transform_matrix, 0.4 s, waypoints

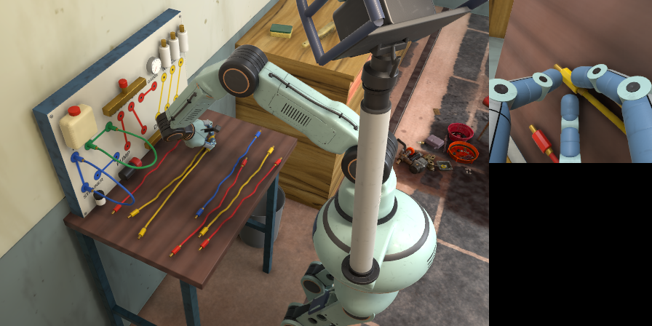R 538 -144 858, -7 -70 -71, 7 70 -71, 17, tips 0 -17 147, 14 1 145, -15 8 146. Base. Camera -132 911 1948, 32 -64 -70, -89 -45 1
matrix: -0.995 0.072 -0.071 0.538 0.101 0.702 -0.705 -0.144 -0.001 -0.708 -0.706 0.858; gripper: 0.017; thumb: 0.000 -0.017 0.147; index: 0.014 0.001 0.145; middle: -0.015 0.008 0.146
base: 0.000 0.000 0.000

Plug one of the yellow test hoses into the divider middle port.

matrix: -0.994 0.079 -0.069 0.538 0.105 0.701 -0.706 -0.142 -0.007 -0.709 -0.705 0.858; gripper: 0.028; thumb: 0.000 -0.018 0.147; index: 0.018 0.025 0.149; middle: -0.015 0.011 0.147
